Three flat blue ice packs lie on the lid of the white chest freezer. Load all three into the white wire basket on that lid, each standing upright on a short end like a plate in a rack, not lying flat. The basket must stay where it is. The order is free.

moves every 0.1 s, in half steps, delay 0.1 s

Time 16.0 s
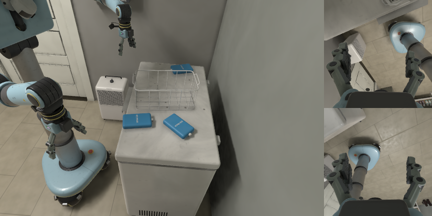C542 R426645359500600500454501411104e359615393 L455645532501600500454501411104e404581593

hold
L503502493498498500500
L508508481494492501500
L519516463489486502500
L529524446487480504500
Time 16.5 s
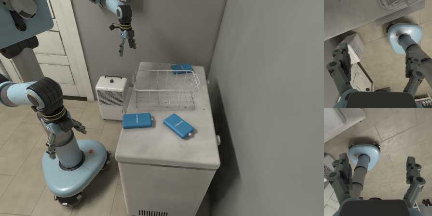C542 R426645359500600500454501411104e359615393 L457646529500600496458497409104e402589589

L538528428487478506500
L542530416487476506500
L542526406488476508500
L541522404492478509500
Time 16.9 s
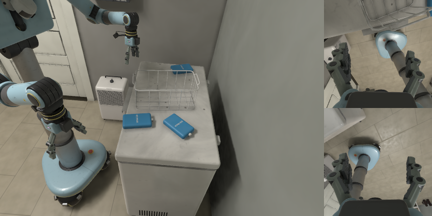C542 R426645359500600500454500411104e359615393 L466652513496599486475486404104e403611565

L537518401496480509500
L535514401498482510500
L531510400502484511500
L527506399504484509500
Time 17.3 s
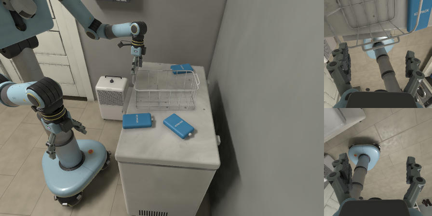C542 R426645359500600500454500411104e359615393 L473656492490598484489483402104e410619536

L523504399504486509500
L520502398506486509500
L516500397508488510500
L512502396511488508500
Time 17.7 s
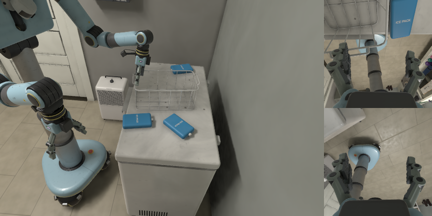C542 R426645359500600500454500411104e359615393 L478657471483598487500487401104e416616511

L507508400513488507500
L503518401513488507500
L500526414513490507500
L496534434511490506500
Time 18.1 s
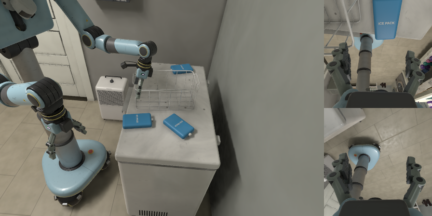C542 R426645359500600500454501411104e359615393 L479661449477597496509498400104e421606491

L496536456507492503500
L497532475506494501500
R498498502 L498520489
L498508498
